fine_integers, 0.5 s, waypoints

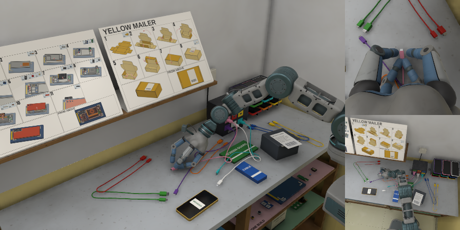R 620 471 26, 5 70 -72, 67 -55 -49, 17, tips 0 -26 158, 26 0 157, 0 10 156, -10 0 156. Base. Camera -368 1014 854, 78 -41 -47, -47 -88 -1
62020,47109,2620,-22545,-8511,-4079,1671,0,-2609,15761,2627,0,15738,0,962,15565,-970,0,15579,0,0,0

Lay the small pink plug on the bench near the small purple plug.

62063,47541,2007,-22543,-8498,-4123,188,0,-2613,15758,2635,0,15734,0,-549,14652,532,0,14679,3,0,1
